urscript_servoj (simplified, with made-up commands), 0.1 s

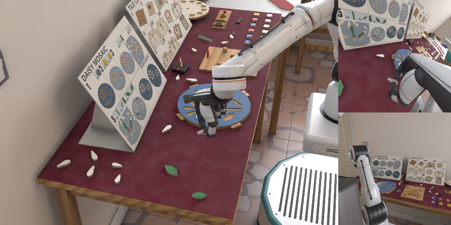R joints -53 26 82 -61 103 86, 492 396 51, -4 9 -100, 53 -85 -10, 2, tips 24 48 155, 26 81 157, 9 62 97, -14 58 87, -30 57 78. Torso joints 321. Base. Camera 241 1462 969, 26 -75 -61, -95 -31 -3
servoj([-0.9285, 0.4495, 1.4316, -1.0708, 1.7893, 1.4931])
rq_move(251)
set_thumb([0.024, 0.048, 0.155])
set_index([0.026, 0.081, 0.157])
set_middle([0.009, 0.062, 0.097])
set_ring([-0.014, 0.058, 0.087])
set_little([-0.030, 0.057, 0.078])
set_torso([0.321])
set_base([0.000, 0.000, 0.0000])

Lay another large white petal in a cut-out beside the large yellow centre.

servoj([-0.8706, 0.4076, 1.5012, -1.0877, 1.8392, 1.5543])
rq_move(255)
set_thumb([0.024, 0.052, 0.154])
set_index([0.026, 0.078, 0.156])
set_ring([-0.014, 0.058, 0.086])
set_little([-0.029, 0.056, 0.078])
